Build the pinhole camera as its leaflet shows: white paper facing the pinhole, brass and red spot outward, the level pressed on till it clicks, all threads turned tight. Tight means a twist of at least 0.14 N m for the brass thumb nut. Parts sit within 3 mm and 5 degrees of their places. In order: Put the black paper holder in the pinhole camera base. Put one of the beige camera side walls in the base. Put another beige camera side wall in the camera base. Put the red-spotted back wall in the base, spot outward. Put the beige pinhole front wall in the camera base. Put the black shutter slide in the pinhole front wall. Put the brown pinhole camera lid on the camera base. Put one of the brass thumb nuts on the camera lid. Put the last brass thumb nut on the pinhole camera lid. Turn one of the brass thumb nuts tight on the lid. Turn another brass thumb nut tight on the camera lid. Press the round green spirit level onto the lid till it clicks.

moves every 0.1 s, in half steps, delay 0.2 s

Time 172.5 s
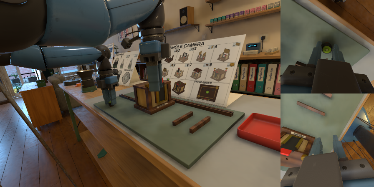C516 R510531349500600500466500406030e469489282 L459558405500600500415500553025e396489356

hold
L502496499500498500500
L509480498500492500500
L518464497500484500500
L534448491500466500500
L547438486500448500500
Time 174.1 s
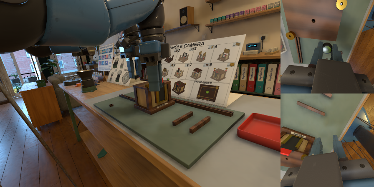C516 R510531349500600500466500406030e469489282 L496528395499600500420499440024e421486367

L546516487500464500500
L525518493502478499500
L510510497
hold
L498500501
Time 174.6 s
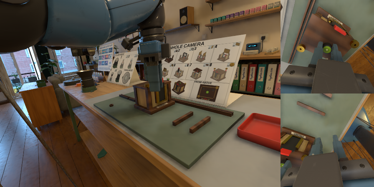C516 R510531349500600500466500406030e469489282 L510532391499600500446500416024e433482368

hold
hold
hold
L499502498
hold
L499504498
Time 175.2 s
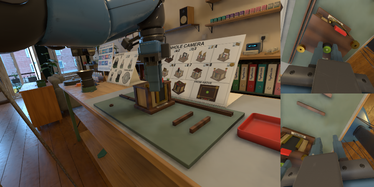C516 R510531349500600500466500406030e469489282 L510532391500600500446500416024e433482368

L499508498
L499508498
L500506500
hold
L500502500
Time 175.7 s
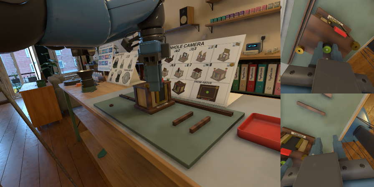C516 R510531349500600500466500406030e469488282 L509534391500600500446500416024e433482368

hold
hold
L500504500
L500508500
L500512500
L500516500
